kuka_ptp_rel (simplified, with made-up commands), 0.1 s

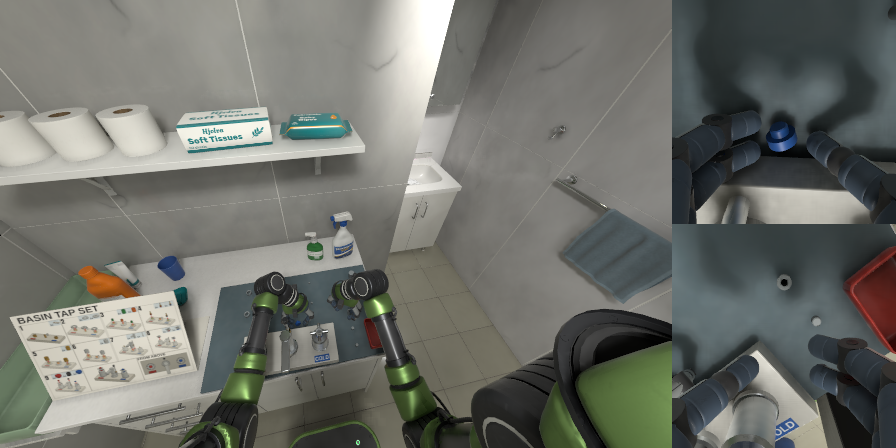R joints -8 -4 119 28 -85 138, 461 -114 1033, 1 0 -100, -57 -82 0, 34, tips 0 -26 145, 12 25 147, -12 25 147. L joints -13 12 84 39 -96 105, 492 54 940, -13 4 -99, -10 -99 -3, 31, tips 0 25 145, 12 -24 146, -12 -24 146. Torso joints 781. Base. Camera 115 -16 1792, 71 -14 -69, -19 -98 0

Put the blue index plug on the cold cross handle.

R: GRIP(34.3)
L: GRIP(26.4)
L: SET_thumb({thumb_x 0.0, thumb_y -4.2, thumb_z -0.1})
L: SET_index({index_x 0.0, index_y 4.7, index_z 0.0})
L: SET_middle({middle_x 0.0, middle_y 4.2, middle_z -0.1})
